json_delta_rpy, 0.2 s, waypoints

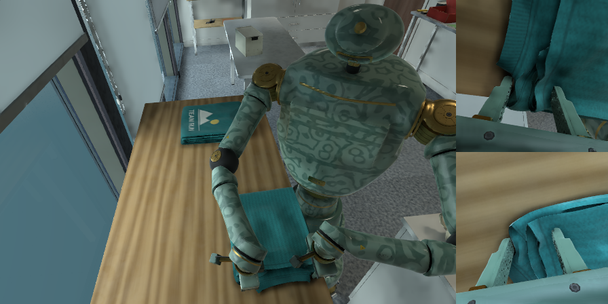R 530 -74 817, -11 -9 -99, -78 -62 14, 51. L 396 86 817, -11 -8 -99, -78 -61 14, 50. Base. Camera 810 76 1617, -61 -41 -68, -53 85 -4

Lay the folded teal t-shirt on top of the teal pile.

{"right": {"position": {"x": -1.9, "y": -2.0, "z": -1.5}, "rotation": {"roll": -0.4, "pitch": 0.3, "yaw": 0.0}, "grip": 0.41}, "left": {"position": {"x": -1.7, "y": -1.9, "z": -1.5}, "rotation": {"roll": -0.6, "pitch": 1.0, "yaw": 0.0}, "grip": 0.41}, "base": {"forward": 0.3, "left": -0.1, "turn_left": 0.0}}
